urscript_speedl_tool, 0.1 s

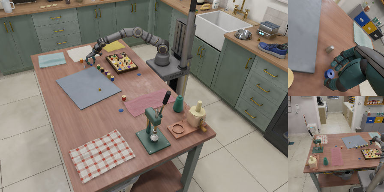R -424 1065 1661, 0 100 0, -99 0 -12, 28, tips 13 19 104, 20 60 105, 5 60 105. Base. Camera 1084, 2 65 76, 100 -4 0

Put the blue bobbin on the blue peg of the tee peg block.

speedl(in_tool([-0.003, 0.000, 0.006, 0.00, 0.00, 0.00]), a=5)
rq_move(165)
set_thumb([0.000, 0.000, 0.000])
set_index([0.000, 0.000, 0.000])
set_middle([0.000, 0.000, 0.000])
set_base([0.000, 0.000, 0.00])
